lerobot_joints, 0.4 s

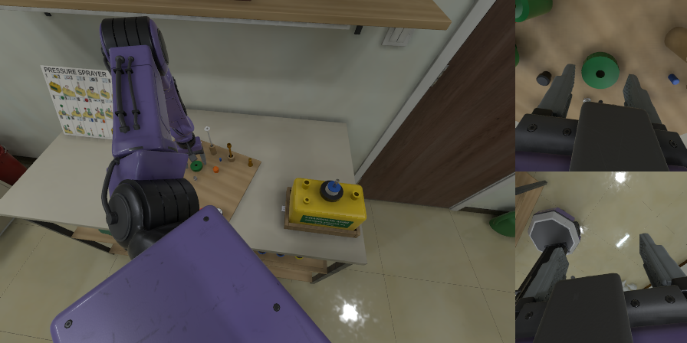R joints 153 6 -54 79 48 -96 -26, 416 -569 465, 0 0 -100, 0 -100 0, 94. L joints 136 52 -42 97 12 -22 0, 252 613 43, 0 0 -100, 89 -45 0, 65. Torso joints 822. Base. Head 48 56. Camera 97 53 746, 37 42 -83, 74 -67 0
{"right_j1.pos": 152.6, "right_j2.pos": 5.9, "right_j3.pos": -53.9, "right_j4.pos": 79.1, "right_j5.pos": 47.9, "right_j6.pos": -96.0, "right_j7.pos": -26.1, "right_grip.pos": 100, "left_j1.pos": 135.9, "left_j2.pos": 52.3, "left_j3.pos": -41.5, "left_j4.pos": 97.1, "left_j5.pos": 12.2, "left_j6.pos": -22.2, "left_j7.pos": 0.1, "left_grip.pos": 69, "t1.pos": 822.0, "forward.pos": 0.0, "left.pos": 0.0, "turn_left.pos": 0.0, "pan.pos": 48.1, "tilt.pos": 56.0}

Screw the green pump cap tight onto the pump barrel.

{"right_j1.pos": 152.6, "right_j2.pos": 5.9, "right_j3.pos": -53.9, "right_j4.pos": 79.1, "right_j5.pos": 47.9, "right_j6.pos": -96.0, "right_j7.pos": -26.2, "right_grip.pos": 100, "left_j1.pos": 132.1, "left_j2.pos": 54.5, "left_j3.pos": -38.3, "left_j4.pos": 94.9, "left_j5.pos": 11.4, "left_j6.pos": -21.0, "left_j7.pos": 0.0, "left_grip.pos": 69, "t1.pos": 822.0, "forward.pos": 0.3, "left.pos": 0.0, "turn_left.pos": 0.0, "pan.pos": 48.1, "tilt.pos": 56.0}
